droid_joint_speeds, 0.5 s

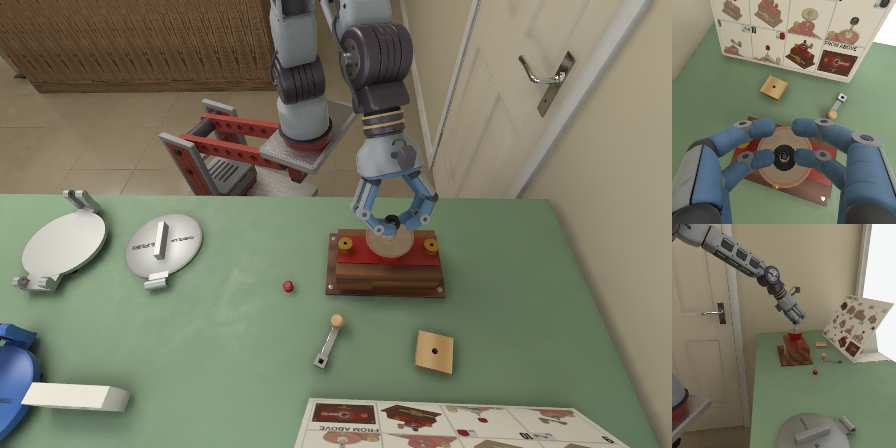R joints 41 9 111 -11 24 106, 751 -409 176, 39 -45 -80, -75 -66 0, 15, tips 18 -16 131, 18 15 130, -18 18 131, -18 -18 131. Torso joints 300. Camera 808 -699 593, -29 50 -81, 89 45 -4

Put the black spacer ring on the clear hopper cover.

[0.00, 0.04, 0.06, -0.05, -0.09, 0.05, 0.88, 0.000, 0.000, 0.000, 0.000, 0.000, 0.000, 0.000, -0.002, -0.004, 0.000, 0.002, -0.004, 0.000]
